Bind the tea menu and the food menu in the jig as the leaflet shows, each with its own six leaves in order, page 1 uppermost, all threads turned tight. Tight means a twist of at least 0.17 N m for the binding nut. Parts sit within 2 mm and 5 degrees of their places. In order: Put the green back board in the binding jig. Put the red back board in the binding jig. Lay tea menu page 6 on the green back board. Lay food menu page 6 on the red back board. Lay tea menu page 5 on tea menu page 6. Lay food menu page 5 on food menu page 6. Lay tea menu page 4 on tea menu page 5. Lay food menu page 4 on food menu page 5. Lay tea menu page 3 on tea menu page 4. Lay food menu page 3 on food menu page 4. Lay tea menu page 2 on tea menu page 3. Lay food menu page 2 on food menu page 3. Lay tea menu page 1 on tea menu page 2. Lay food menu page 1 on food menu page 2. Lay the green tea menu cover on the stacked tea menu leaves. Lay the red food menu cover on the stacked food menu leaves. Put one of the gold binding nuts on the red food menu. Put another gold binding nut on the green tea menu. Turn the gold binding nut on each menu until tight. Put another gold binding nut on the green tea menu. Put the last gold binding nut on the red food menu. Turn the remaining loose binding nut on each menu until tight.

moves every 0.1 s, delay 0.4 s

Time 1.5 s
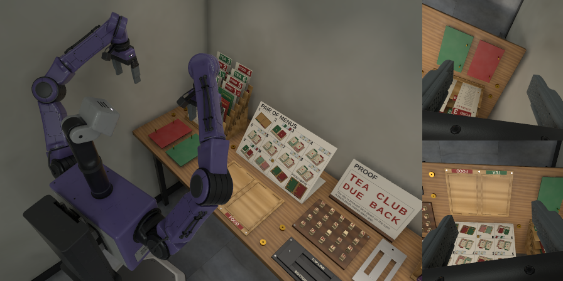C546 R497673434500600500419500558094e502659361 L417677509500600500419500558094e355664471

hold
R500498500 L500498500
R500493500e500493500 L500493500e500493500
R500486500e500486500 L500486500e500486500
R500478500e500478500 L500478500e500478500
R500471499e498473500 L500471499e502473498
R500466499e494470501 L500466500e504469496
R500467499e495470501 L500467500e503469497
R500470500e497471501 L500470500e501471498
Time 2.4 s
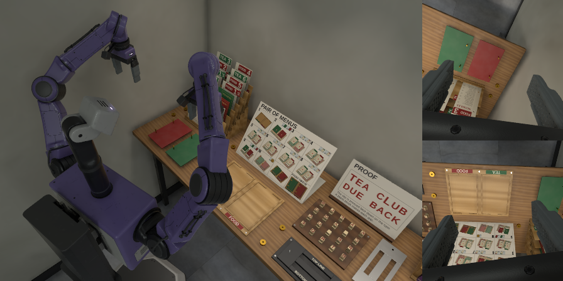C546 R497671434500600500419500558094e501657361 L417675509500600500419500559094e356663471

R499472500e499472500 L500472499e500472499
R500474501e501473500 L500474500e499473501
R500473500e501473500 L500473500e499473501
R500473500e502473500 L500473500e499473501
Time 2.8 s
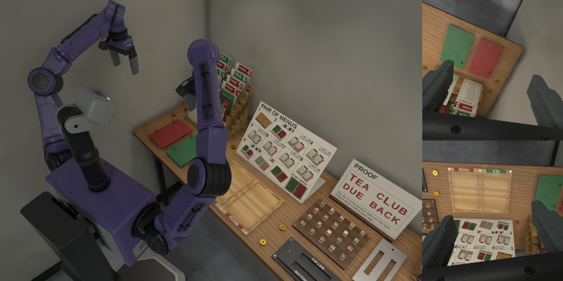C546 R497661434500600500419500558094e500648361 L417665509500600500419500558094e357653470

R500472500e500472500 L500471500e500472500
R500471500e499472500 L500471500e500471499
R500472500e500472500 L500472500e500472500
R500472500e501472500 L500473500e499472500
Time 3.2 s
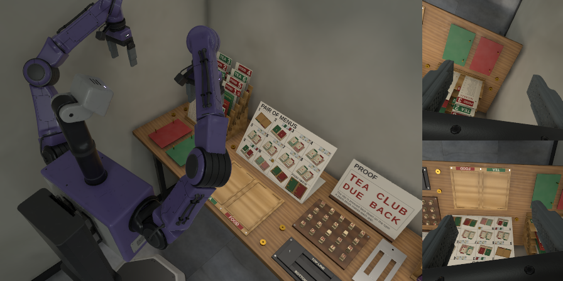C546 R497652434500600500419500558094e500639361 L417657509500600500419500559094e357645470

R500473500e502472499 L500473500e499473501
R500476500e504473499 L500475500e497474503
R500481500e506478498 L500481500e495479505
L500489500
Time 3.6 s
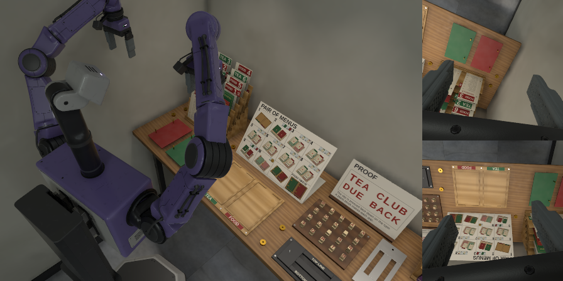C546 R497643434500600500419500558094e500630361 L417647509500600500419500559094e357635470

hold
hold
R500499500
hold
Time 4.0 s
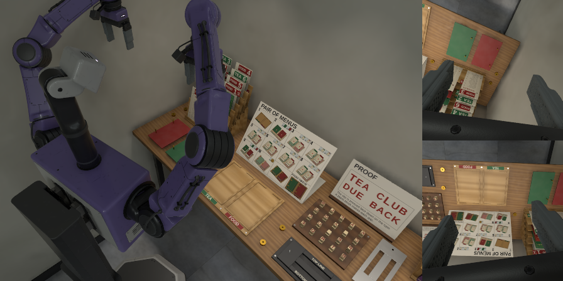C546 R497635434500600500419500558094e501621361 L417639509500600500419500558094e356627470

L500499499
hold
R497509499500499502460 L499501504502502502487
R490528497499495505460 L498505514506507506500
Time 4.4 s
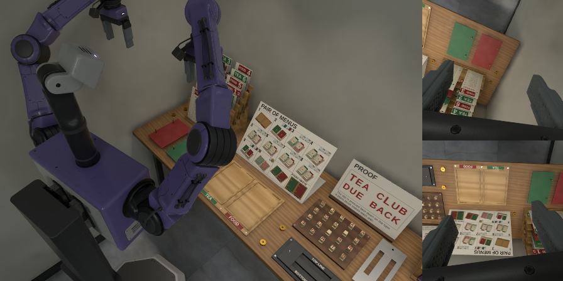C546 R497634434500600500419500558094e502620361 L417638509500600500419500558094e356626471

R485548495499492508460e538524490 L497509524510512511483
R482561494499490510466e544531491 L497512531513515514500
R482565494499489510500e543534493 L497512533515516515487
R482566494499488510500e538535496 L497512533515516515500
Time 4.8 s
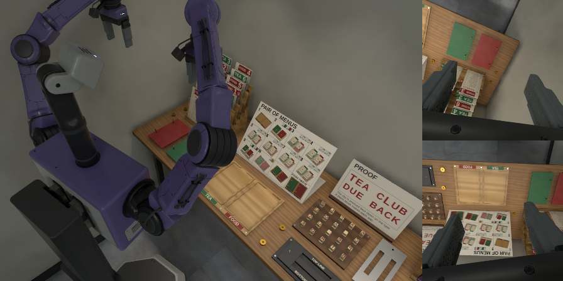C546 R496635434499600500419499558061e502620361 L417638510499600501420499559081e356625471

R483567495499487508500e533533499 L495511533515516515487
R485567496498486505500e528532502 L494511534515516515500
R488567497498485502500e523529506 L495511534515516515488
R492568497497484500500e520527510 L497511534515516515500
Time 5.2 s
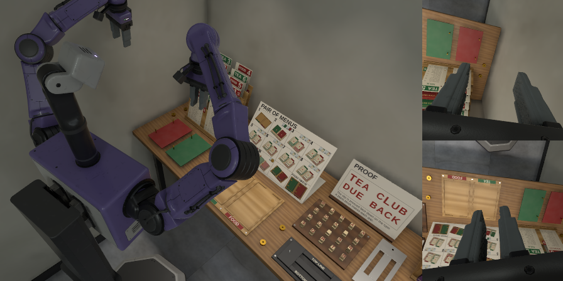C546 R491654432490599498413492549020e514629358 L416642519486598516432479570056e359625471

R495568498496483498500e517525513 L499509533514517515500
R497568499496482496500e514523518 L502507529512517516500
R499568499495482494500e511521522 L505504526511517516500
R501567500494481492500e508520526 L507502524510517517500
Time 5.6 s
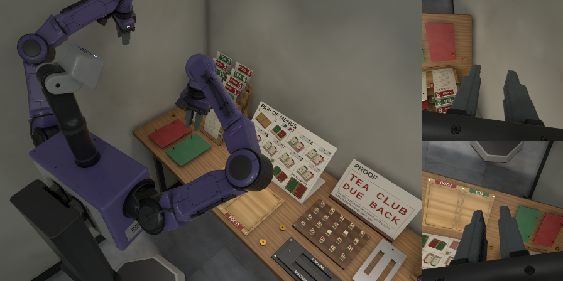C546 R486676431485599494407488535020e524639358 L415646530475590535450457575031e360626472

R503567500494481491500e506520529 L508501523510517517500
R505566501493481490500e504520532 L509501522510517517500
R505557501494483491500e502518529 L509500522510517517500
R503537501 L510500522509518518500
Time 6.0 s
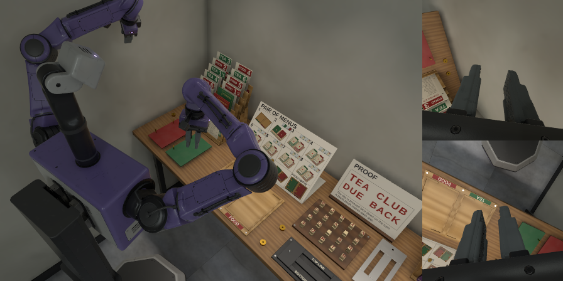C546 R485698431492599486402494516020e529647363 L415648540468579552474440575031e361627474

L510500522509518518500
L510500521509518518500
L510499520510517517500
L512500519509517517500
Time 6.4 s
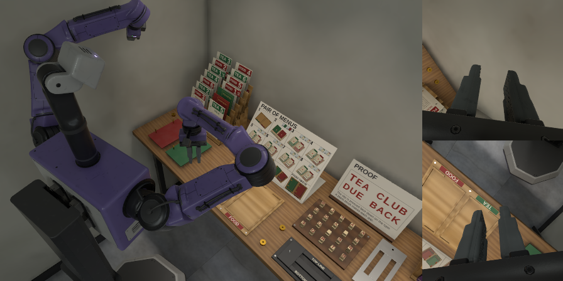C546 R487719431505597478400504496020e530653373 L418648547466566567500429571031e363627475

L515501517509517518500
L518503513508517519500
L521503510507517519500
L522503507507517519500
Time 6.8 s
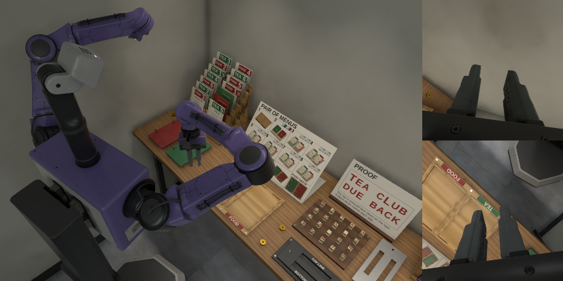C546 R487721431507597478400506493020e530654375 L422648554468552579528425560031e363629476

L523504506507517519500
L523504506507517519500
R500500500 L523505507507517519500
L523504507507517519500
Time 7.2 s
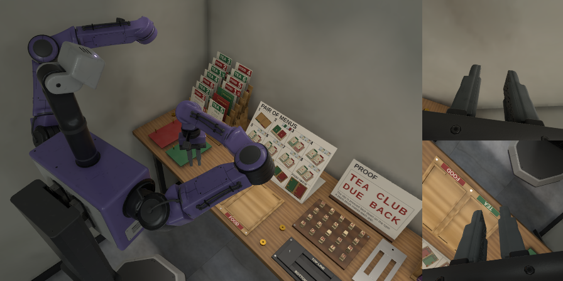C546 R487721431507597478400506493020e530654375 L428649558475539589553429546031e364630477

L524504507507517519500
L524504506506517519500
L524506504506517519500
L524508501506517519500
